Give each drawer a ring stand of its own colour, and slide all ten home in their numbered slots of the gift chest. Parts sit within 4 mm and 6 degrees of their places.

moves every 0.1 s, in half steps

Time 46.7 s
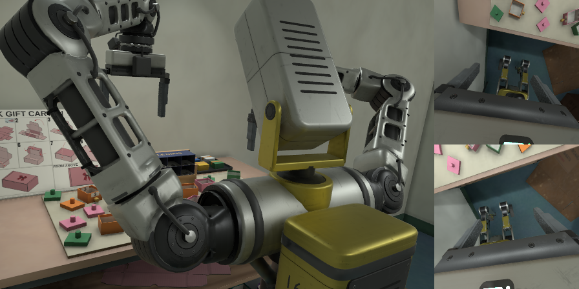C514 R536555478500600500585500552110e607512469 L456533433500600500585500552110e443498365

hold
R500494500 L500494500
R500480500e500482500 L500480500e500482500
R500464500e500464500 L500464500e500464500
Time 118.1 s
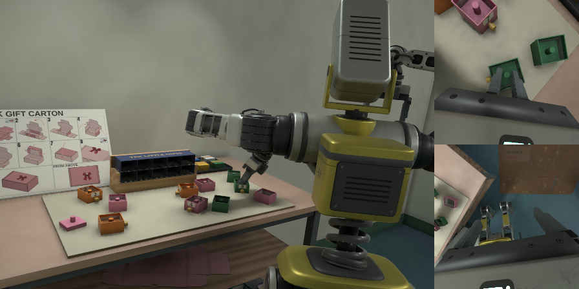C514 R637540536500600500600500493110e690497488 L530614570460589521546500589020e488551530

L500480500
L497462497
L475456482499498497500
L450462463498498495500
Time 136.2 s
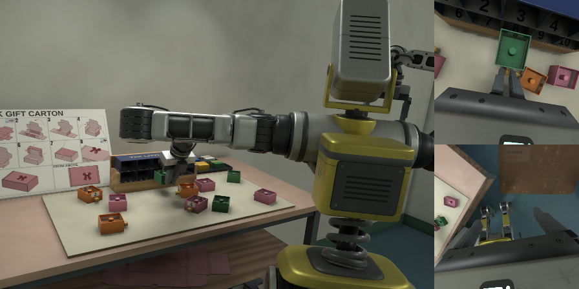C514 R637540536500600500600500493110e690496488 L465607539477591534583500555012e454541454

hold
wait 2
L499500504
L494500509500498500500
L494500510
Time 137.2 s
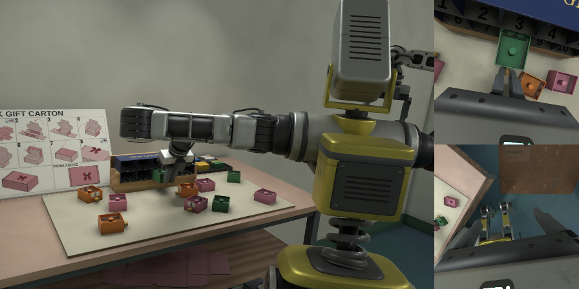C514 R637540536500600500600500493110e690496488 L463607542477591533583500556012e454541457

hold
hold
hold
L499500504
L490500515
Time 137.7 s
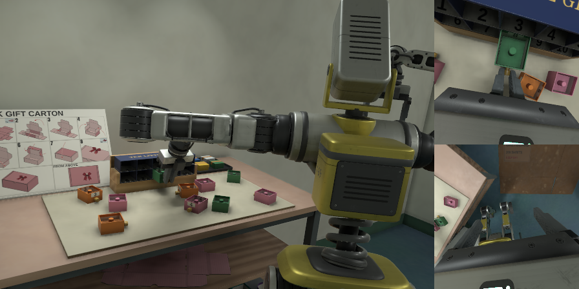C514 R637540536500600500600500493110e690496488 L463607543477591533583500556012e454541457

L481500527
L475500537
L472500543
L478500534
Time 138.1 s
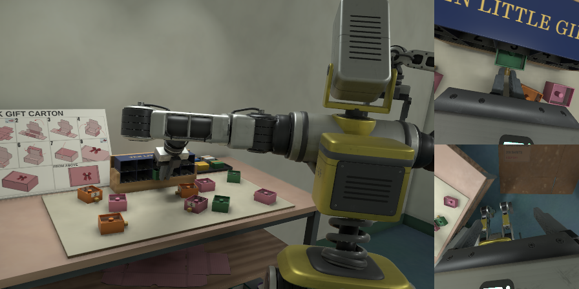C514 R637540536500600500600500493110e690496488 L458607550477591533583500556012e453542463

L485500522
L490500513
L492500510
hold
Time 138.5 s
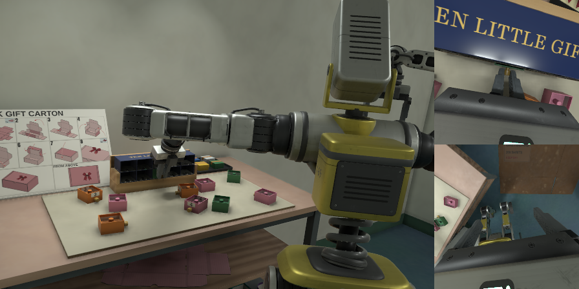C514 R637540536500600500600500493110e690496488 L455607554477591533583500556012e453542466

L499500502501500498513
hold
hold
hold
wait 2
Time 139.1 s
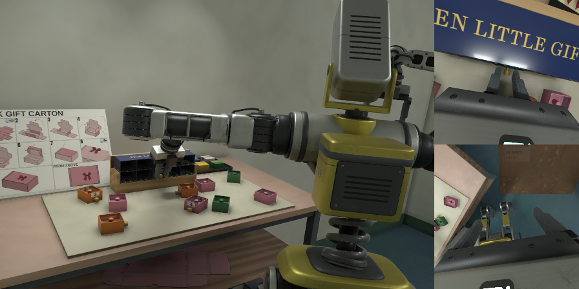C514 R637540536500600500600500493110e690496488 L455607554478592534583500556025e453542466

L514498482
L525496465498492499500
L535490456492464493500
L542484458484434485500
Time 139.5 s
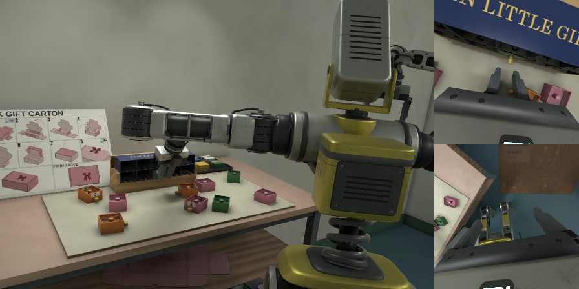C514 R637540536500600500600500493110e690496488 L460606548476593529576499565025e453542464

L540482470482418480500
L531484482485414477500
L523488490491414475500
L521492495493414474500
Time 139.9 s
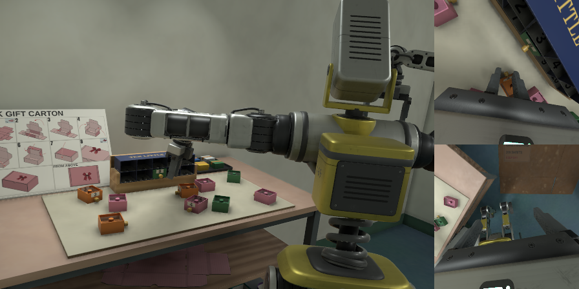C514 R637540536500600500600500493110e690496488 L467603543482598505524499597025e453542472

L520502499498416473500
L517512500501422477500
L511524500502444484500
L506530502502468490500
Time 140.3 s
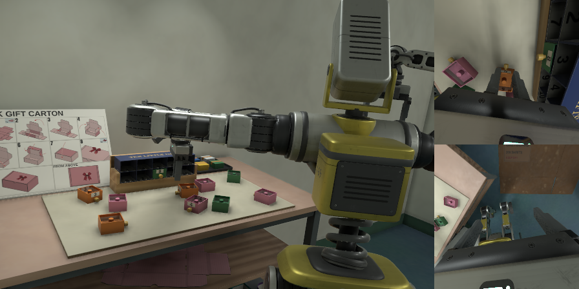C514 R637540536500600500600500493110e690496488 L471605543498600499470500595025e453542474

L502522501
hold
L500500500500500500500
hold
L500502500
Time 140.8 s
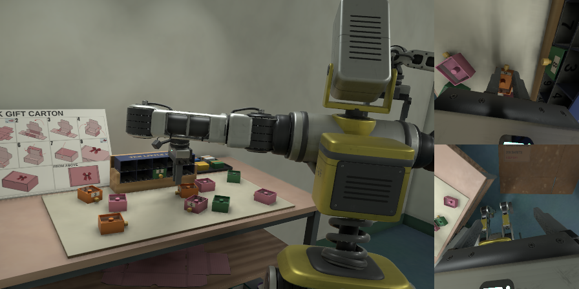C514 R637540536500600500600500493110e690496488 L471608543500600499464501593025e453542474

L500514500
L500526500
L500538500
L500542500
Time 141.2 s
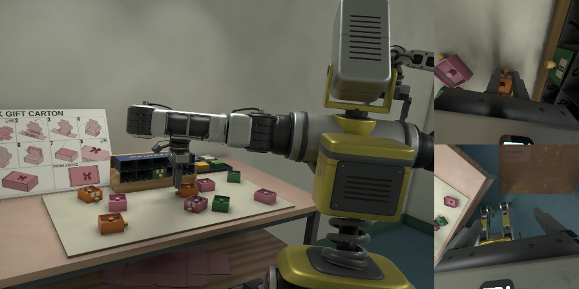C514 R637540536500600500600500493110e690496488 L471613543500600499464501593025e453543475

L500534500
L500522500
L500512500
L500506500502500501475
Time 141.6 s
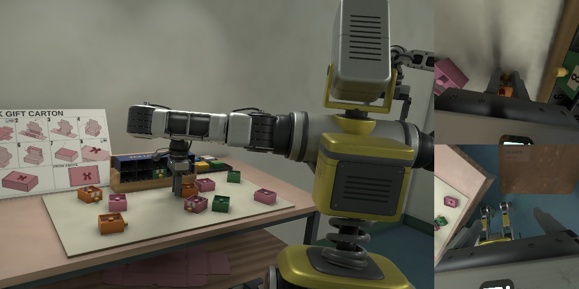C514 R637540536500600500600500493110e690496488 L471618543500600499464501593025e453543476

L500504500
hold
hold
L498498499
L497482497500496500500
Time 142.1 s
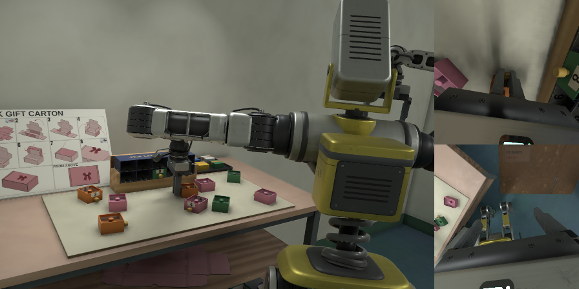C514 R637540536500600500600500493110e690496488 L471619543500600500464500593012e453543476

L492464493500486500500
L480462479500458500500
L464468465500428500500
L457478455500414500500
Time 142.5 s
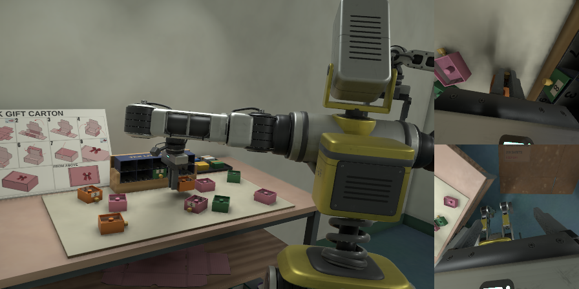C514 R637540536500600500600500493110e690496488 L467611539500600500438500578012e453541469

L454486454500410500500
L453490456500410500500e502496451
L452490458500410500500e504498450
L451492461500410500500e505496459
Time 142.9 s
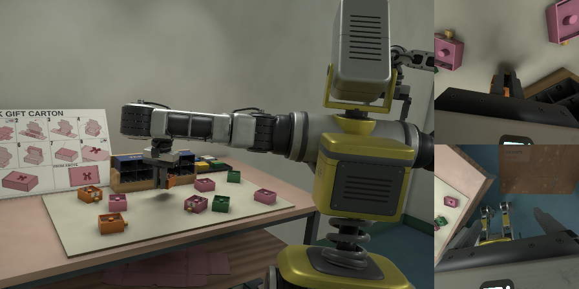C514 R637540536500600500600500493110e690496488 L456609529500600500403500523012e454540458

L448494462500410500500e506496464
L448496469500412500500
L449498476500418500500
L457500490500440500500
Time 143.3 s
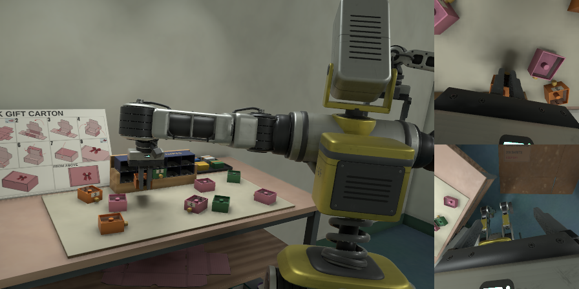C514 R637540536500600500600500493110e690496488 L445608522500600500409500459012e455539452

L467500502500464500500
L483500506499484502500
hold
L501500503500500500500
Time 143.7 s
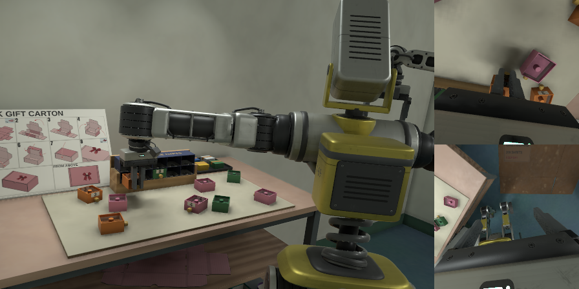C514 R637540536500600500600500493110e690496488 L441608522500600500417499444012e454539453

hold
L500500500
hold
L497498503
L494498509499500502500
